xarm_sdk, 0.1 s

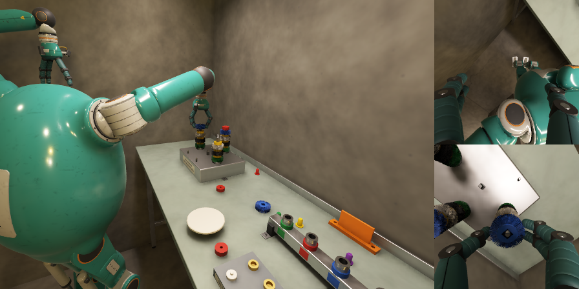R 590 -218 206, 1 0 -100, -13 99 0, 50, tips 0 -34 145, 12 33 147, -12 33 147. L 189 266 427, 0 0 -100, 0 -100 0, 126, tips 0 75 145, 12 -74 147, -12 -74 147. Base. Camera -442 -690 489, 89 32 -33, 35 -94 3
right.set_servo_cartesian([589.5, -217.6, 205.8, 179.8, 0.5, -172.7])
right.set_gripper_position(339)
right.move_thumb(0.0, -34.1, 145.3)
right.move_index(11.5, 33.3, 146.5)
right.move_middle(-11.5, 33.3, 146.7)
left.set_servo_cartesian([189.4, 265.8, 427.0, 179.8, 0.0, 0.0])
left.set_gripper_position(850)
left.move_thumb(0.0, 75.1, 145.4)
left.move_index(11.5, -74.0, 146.6)
left.move_middle(-11.5, -74.0, 146.5)
base.move(0.0, 0.0, 0.0)

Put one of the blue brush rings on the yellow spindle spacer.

right.set_servo_cartesian([589.6, -217.6, 192.8, 179.8, 0.6, -172.7])
right.set_gripper_position(237)
right.move_thumb(0.0, -23.1, 143.3)
right.move_index(11.5, 24.4, 145.5)
right.move_middle(-11.5, 24.3, 145.7)
base.move(0.1, 0.0, 0.0)
